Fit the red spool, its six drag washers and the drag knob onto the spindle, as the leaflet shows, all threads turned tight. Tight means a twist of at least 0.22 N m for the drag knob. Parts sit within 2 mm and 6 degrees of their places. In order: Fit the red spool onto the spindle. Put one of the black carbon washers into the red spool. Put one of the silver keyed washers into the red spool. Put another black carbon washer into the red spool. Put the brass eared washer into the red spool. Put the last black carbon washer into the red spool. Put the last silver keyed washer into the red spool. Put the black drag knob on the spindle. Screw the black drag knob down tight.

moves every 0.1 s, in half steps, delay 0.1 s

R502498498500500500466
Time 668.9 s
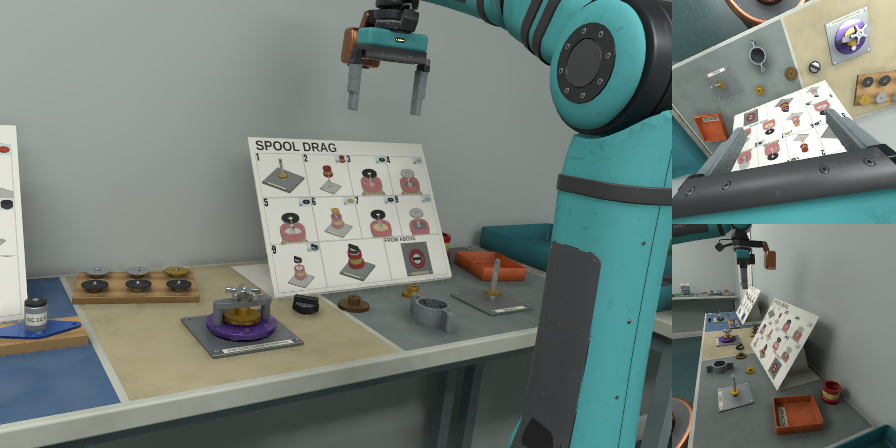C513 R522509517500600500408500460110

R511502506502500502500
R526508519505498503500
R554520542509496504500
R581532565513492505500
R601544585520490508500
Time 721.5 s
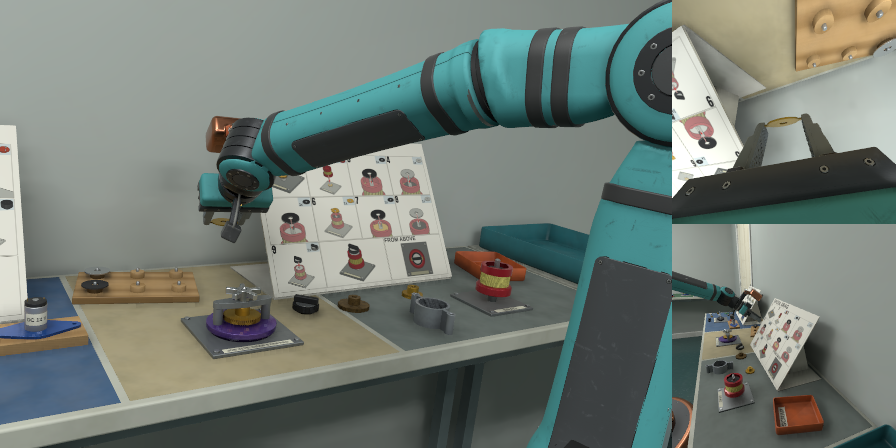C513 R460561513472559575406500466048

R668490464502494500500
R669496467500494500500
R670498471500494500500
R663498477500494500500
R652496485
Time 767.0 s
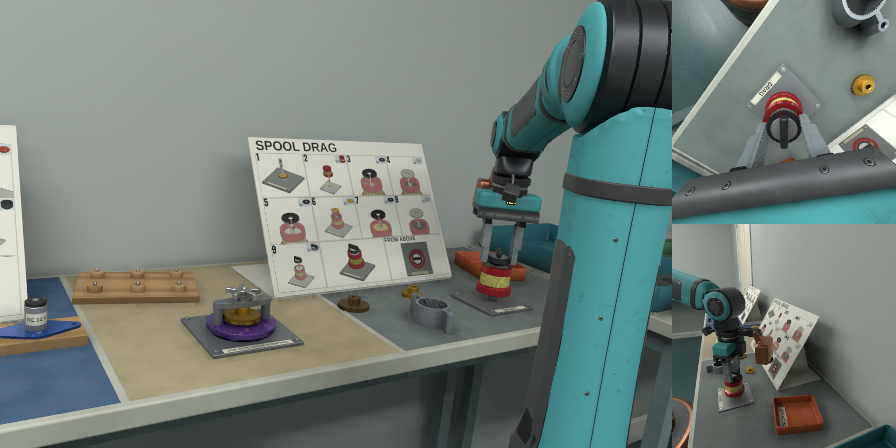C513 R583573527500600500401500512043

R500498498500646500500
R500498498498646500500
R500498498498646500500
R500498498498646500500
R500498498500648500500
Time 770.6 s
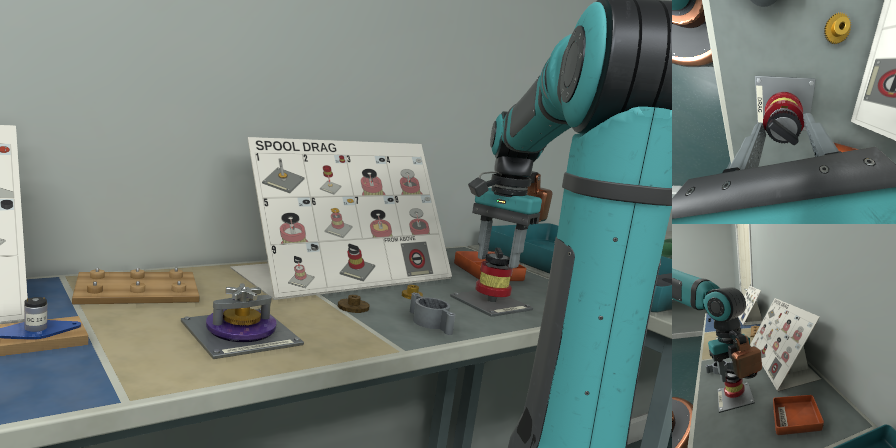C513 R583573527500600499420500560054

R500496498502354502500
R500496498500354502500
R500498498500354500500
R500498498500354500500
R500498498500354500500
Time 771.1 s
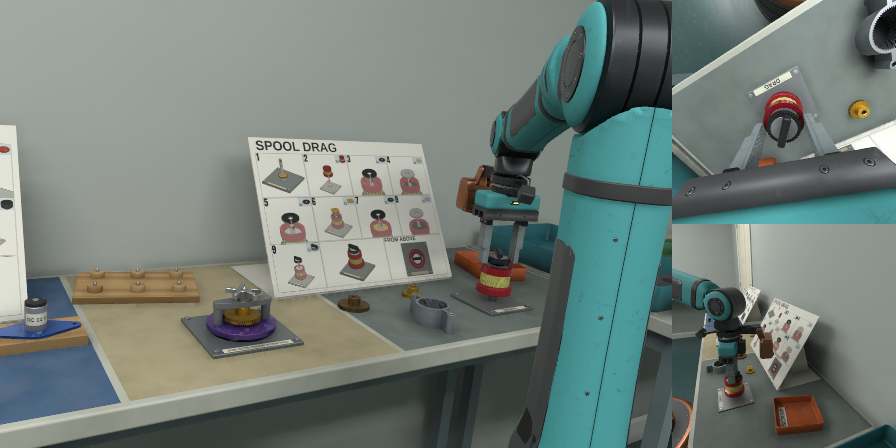C513 R583573527500600500408500461054

R500498498500354500500
R500498498500354500500
R500498498500354502500
R500496498500354502500
R500496498500354500500
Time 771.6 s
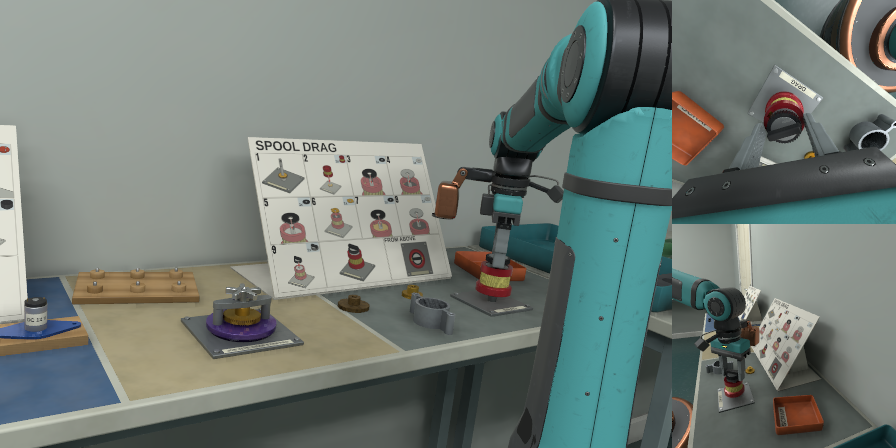C513 R583573527500600500487500401054

R500496498500354500500
R500498498500354500500
R500498498500354500500
R500498498500382500500
R498498498500428500500
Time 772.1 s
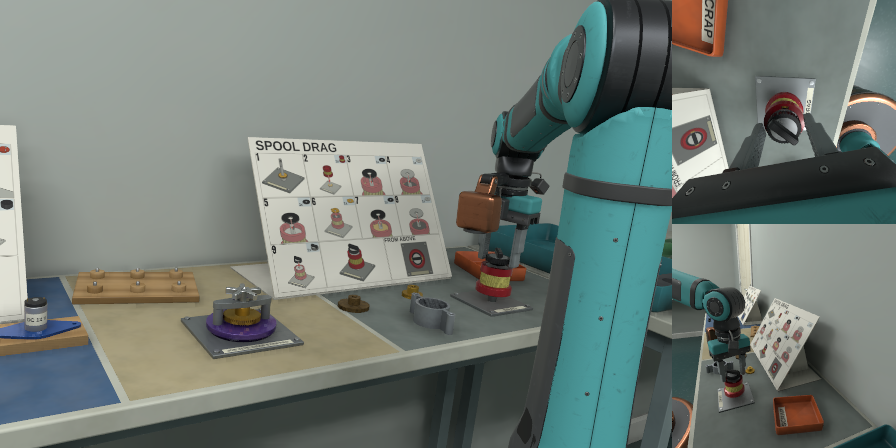C513 R583573528500600500580501439054

hold
hold
hold
hold
R499496496500500500460
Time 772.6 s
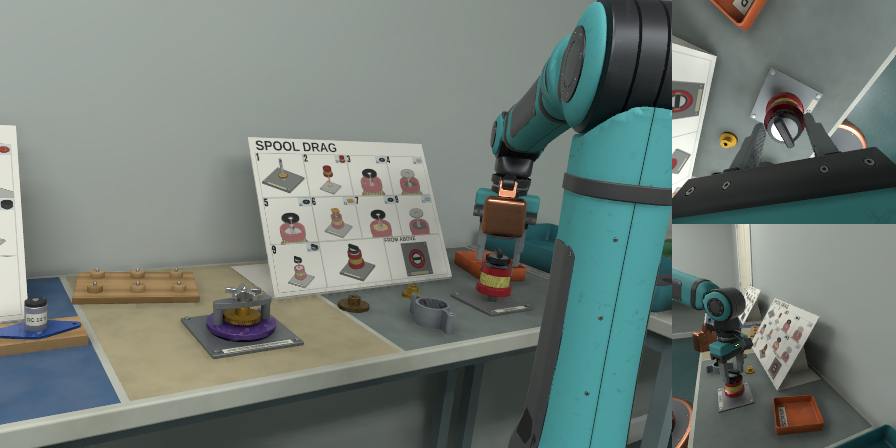C513 R583573528499600500594501467054

R499496496500500500460
R500498498500500500460
R500498498500500498490
R500498498500510498490
R500498498500550500490
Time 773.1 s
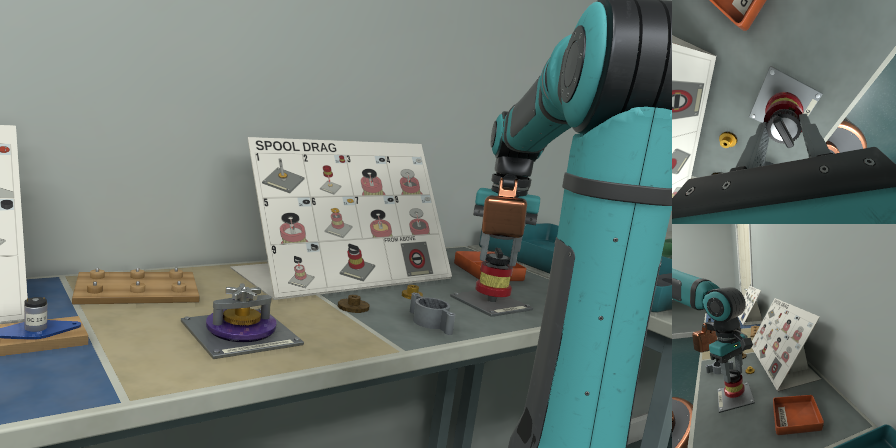C513 R583573528499600500594500467043

R500498498500596498500
R500498498500628498500
R500498498500640498500
R500498498500644498500
R500498498500646498500
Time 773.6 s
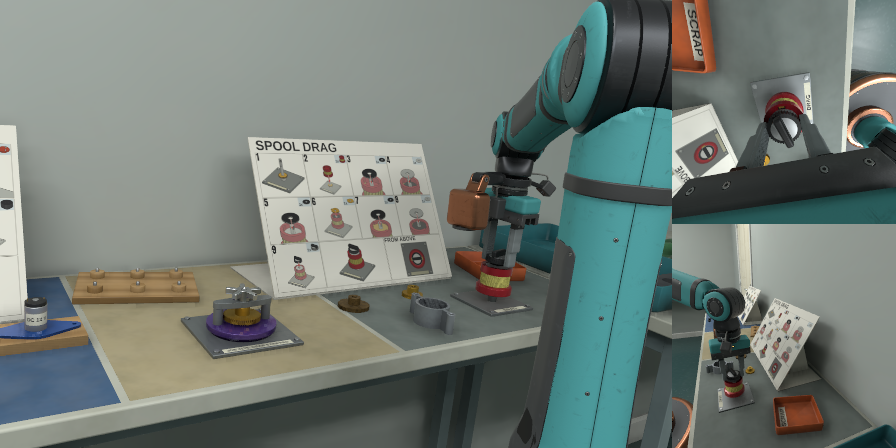C513 R583573527500600500549500413043

R500498498500646500500
R498498498500646500500
R498498498500646500500
R498498498500648500500
R498498498500648500500
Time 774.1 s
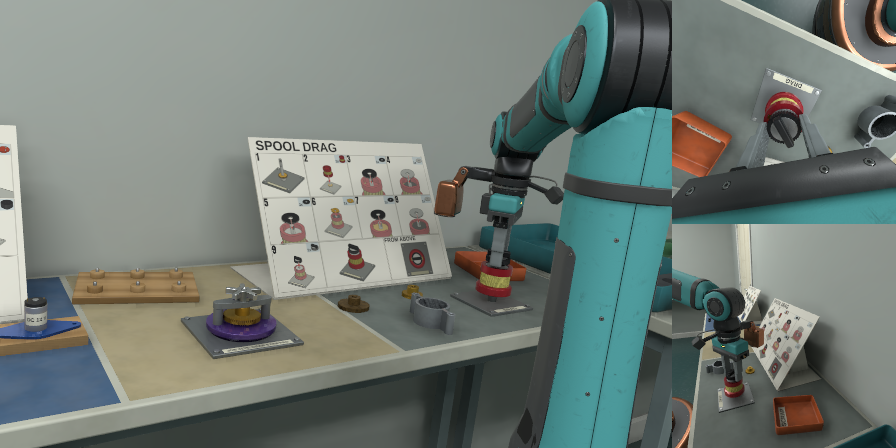C513 R583573527500600500449500414043

R498498498500646500500
R500498498500646500500
R500498500500646500500
R500498500500646500500
R500498500500646500500
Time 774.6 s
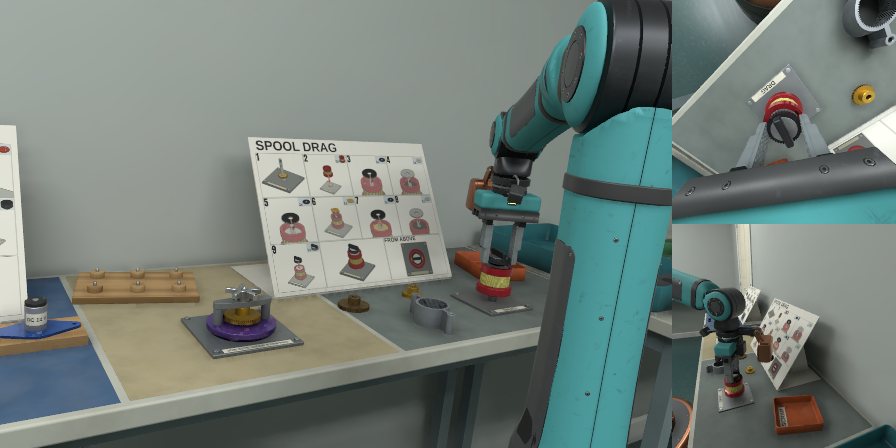C513 R583573527500600500400500501043

R500498500500646500500
R500498500500648500500
R500498500500648500500
R500498500500646500500
R500498500500646500500
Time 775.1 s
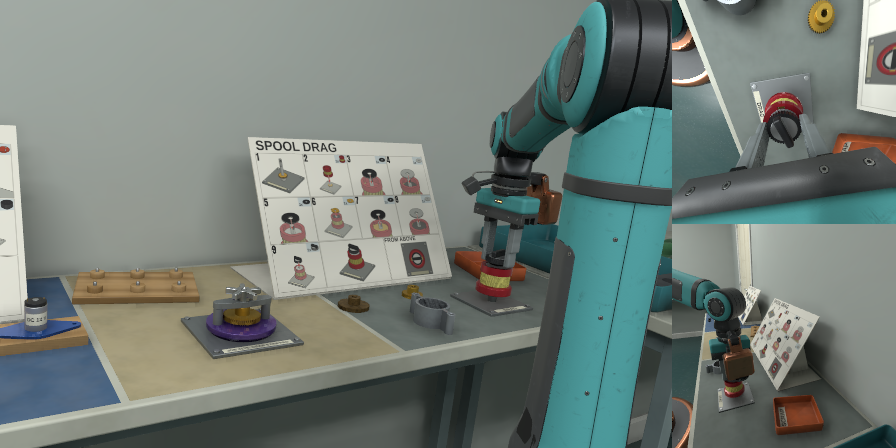C513 R583573527500600499452500587043

R500498498500646500500
R500498498500646500500
R500498498500646500500
R500498498500646500500
R500498498500646500500
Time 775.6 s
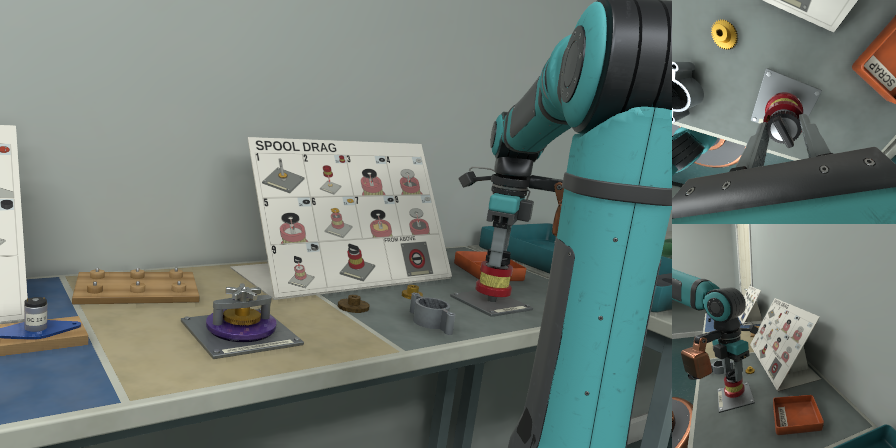C513 R583573527499600500551500586043

R500498498500648500500
R500498498500636500500
R500498498500596500500
hold
hold
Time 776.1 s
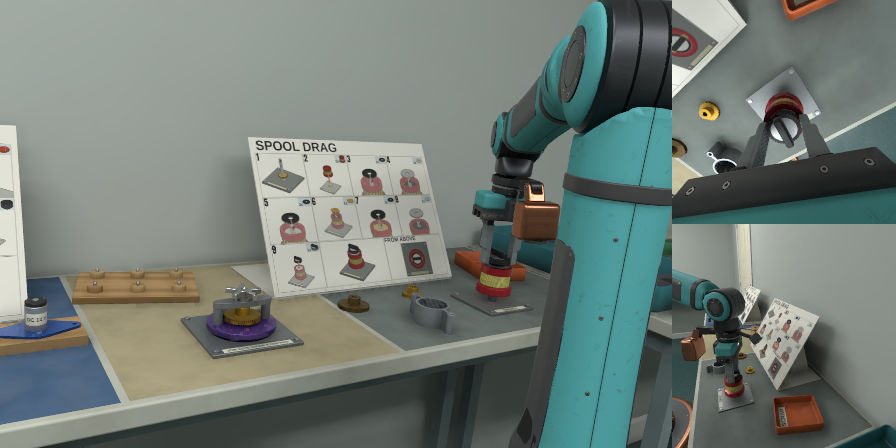C513 R583573528499600500599500513043

hold
R500498498500502500500
hold
hold
R500498498500500500511
hold
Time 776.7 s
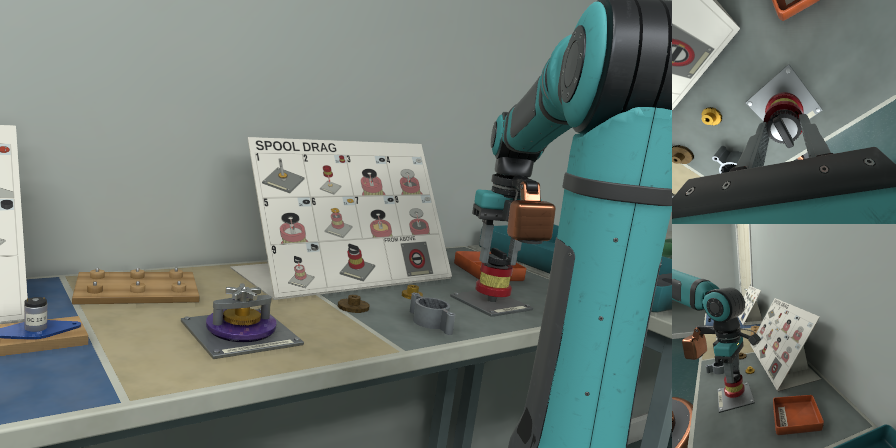C513 R583573528499600500600501509043

hold
hold
hold
R500496498500472500500
R500496498500426500500
R500496498500386500500
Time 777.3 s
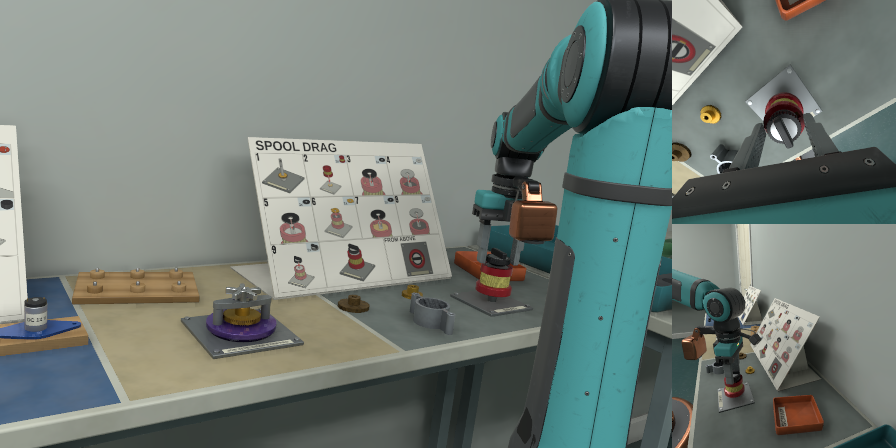C513 R583573528499600500599501516054

R499498496500364500500
R499498496502356500500
R499498496502354500500
R500498498502354500500
R500498498502354500500
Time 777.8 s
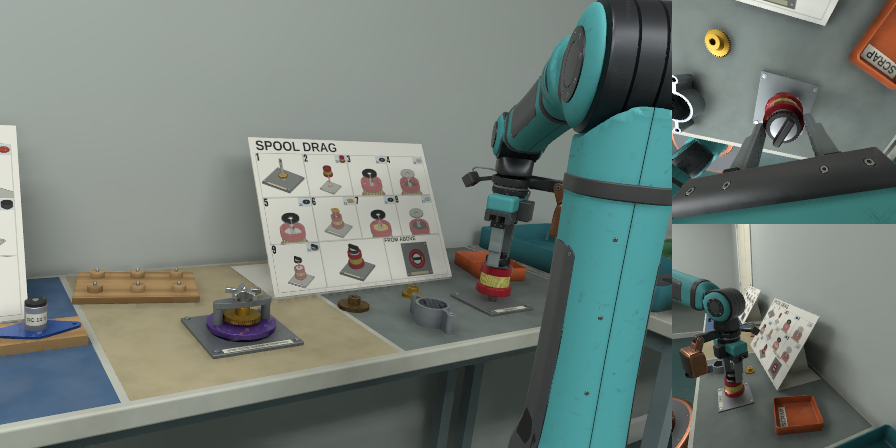C513 R583573527499600500543501590054

R498498498502354500500
R499496496502354500500
R499496496502354500500
R500496498500354500500
R500498498500354500500
